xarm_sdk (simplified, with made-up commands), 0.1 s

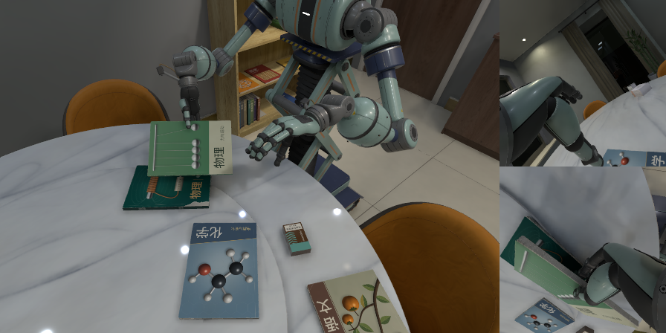R 623 6 143, 43 86 -28, -13 -25 -96, 4, tips 17 37 124, 23 56 124, 4 56 124, -12 57 120. L 607 368 263, 70 -1 -71, -71 -1 -70, 96, tips 15 13 123, 21 -106 124, 4 -106 125, -13 -107 122. Camera 944 739 716, -44 -57 -70, -79 61 0
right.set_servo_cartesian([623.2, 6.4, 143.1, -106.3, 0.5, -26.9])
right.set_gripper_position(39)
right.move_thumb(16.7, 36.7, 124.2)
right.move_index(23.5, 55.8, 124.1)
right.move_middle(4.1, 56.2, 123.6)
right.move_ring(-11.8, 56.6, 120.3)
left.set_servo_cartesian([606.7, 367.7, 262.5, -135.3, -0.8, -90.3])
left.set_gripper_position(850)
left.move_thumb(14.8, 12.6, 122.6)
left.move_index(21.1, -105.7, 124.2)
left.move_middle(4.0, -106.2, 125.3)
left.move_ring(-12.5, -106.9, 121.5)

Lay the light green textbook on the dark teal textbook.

right.set_servo_cartesian([672.0, 6.8, 141.0, -106.0, -0.1, -26.4])
right.set_gripper_position(0)
right.move_thumb(19.9, 67.6, 109.2)
right.move_index(20.2, 40.6, 118.0)
right.move_middle(4.1, 52.2, 122.5)
right.move_ring(-11.8, 54.7, 119.4)
left.set_servo_cartesian([606.4, 367.5, 262.6, -135.2, -0.8, -90.3])
left.move_thumb(14.7, 12.6, 122.5)
